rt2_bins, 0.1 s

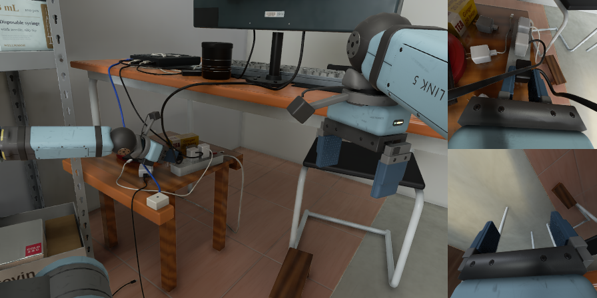R 605 29 264, 0 0 -100, 0 100 0, 94. L 498 626 76, 85 28 -46, 31 -95 0, 26. Camera 257 -249 444, 41 84 -36, 90 -43 4

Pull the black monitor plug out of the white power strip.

0 128 128 128 128 128 128 0 118 122 126 128 128 128 255
